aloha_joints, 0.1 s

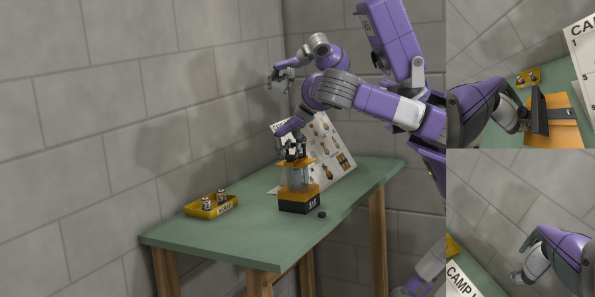R joints 114 79 -36 119 -115 98 -136, 465 -394 381, 32 -11 -94, 89 -30 34, 28, tips 16 17 124, 15 77 126, 6 44 74, -10 40 66. L joints 146 13 -101 111 76 -76 93, 468 -79 198, -1 0 -100, -99 14 0, 18, tips 16 -24 124, 15 -70 125, 7 -44 70, -10 -40 64. Torso joints 389. Base. Camera 588 1597 643, 5 -97 -23, -99 -3 -11
[2.553, 0.228, -1.763, 1.932, 1.320, -1.331, 1.630, 0.19, 0.016, -0.024, 0.124, 0.015, -0.070, 0.125, 0.007, -0.044, 0.070, -0.010, -0.040, 0.064, 1.983, 1.379, -0.625, 2.072, -2.001, 1.707, -2.367, 0.29, 0.016, 0.017, 0.124, 0.015, 0.077, 0.126, 0.006, 0.044, 0.074, -0.010, 0.040, 0.066, 0.389, 0.000, 0.000, 0.000]

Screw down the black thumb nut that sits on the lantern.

[2.583, 0.106, -1.781, 1.846, 1.395, -1.518, 1.940, 0.18, 0.015, -0.025, 0.124, 0.015, -0.069, 0.125, 0.006, -0.044, 0.074, -0.010, -0.040, 0.065, 1.985, 1.376, -0.624, 2.071, -2.001, 1.709, -2.367, 0.29, 0.016, 0.017, 0.124, 0.015, 0.077, 0.126, 0.006, 0.044, 0.074, -0.010, 0.040, 0.066, 0.389, 0.000, 0.000, 0.000]
